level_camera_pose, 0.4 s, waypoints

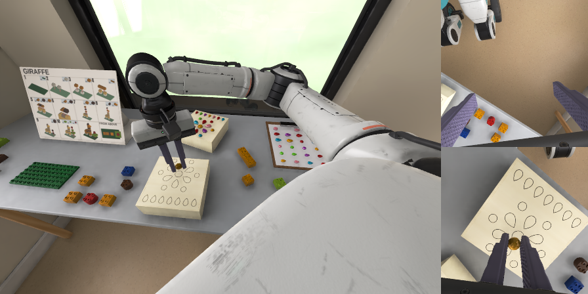R -128 357 269, 0 100 0, -91 1 -41, 20. L -396 171 -38, 0 100 0, -80 0 -61, 128. Base. Head -37 46. Camera 470, 0 72 70, 100 0 0
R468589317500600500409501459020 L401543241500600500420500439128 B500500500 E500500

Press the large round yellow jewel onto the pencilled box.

R467591316500600500409500459000 E501500
